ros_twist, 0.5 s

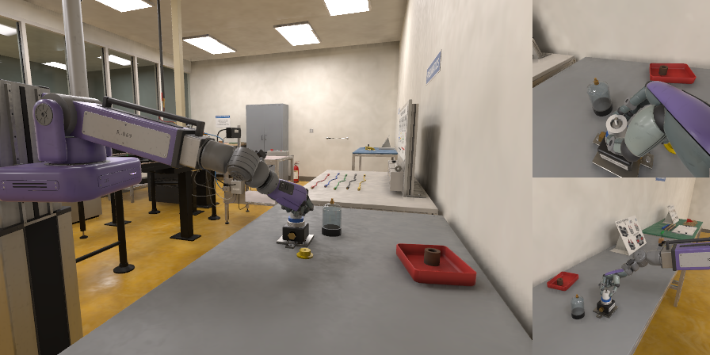R 672 26 93, 13 65 -75, 98 -21 -1, 27, tips 16 22 122, 24 64 123, 7 65 122, -8 29 64, -17 31 56. Base. Camera 642 -842 312, -7 99 -14, 100 7 -1

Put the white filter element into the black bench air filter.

twist: {linear: {x: 0.001, y: 0.001, z: -0.001}, angular: {x: 0.00, y: 0.00, z: 0.00}}
gripper: {position: 0.037}
thumb: {thumb_x: 0.000, thumb_y: -0.039, thumb_z: 0.006}
index: {index_x: 0.001, index_y: 0.026, index_z: 0.003}
middle: {middle_x: 0.001, middle_y: 0.024, middle_z: 0.004}
ring: {ring_x: 0.001, ring_y: 0.001, ring_z: 0.004}
little: {little_x: 0.000, little_y: 0.000, little_z: 0.000}
cmd_vel: {linear: {x: 0.000, y: 0.000}, angular: {z: 0.000}}
